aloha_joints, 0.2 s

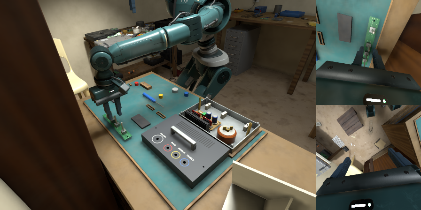R joints 139 52 -109 113 -55 97 -121, 357 -215 307, 0 0 -100, 0 100 0, 110. L joints 94 52 -106 45 -79 82 107, 553 515 79, 1 0 -100, 91 41 1, 27. Torso joints 357. Base. Camera 501 1058 477, -16 -80 -58, -97 24 -6
[1.639, 0.899, -1.846, 0.794, -1.380, 1.435, 1.867, 0.24, 2.431, 0.900, -1.907, 1.980, -0.959, 1.700, -2.112, 1.00, 0.357, 0.000, 0.000, 0.000]

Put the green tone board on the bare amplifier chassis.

[1.600, 0.894, -1.843, 0.778, -1.374, 1.401, 1.855, 0.24, 2.431, 0.900, -1.907, 1.980, -0.959, 1.700, -2.113, 1.00, 0.357, 0.000, 0.000, 0.000]
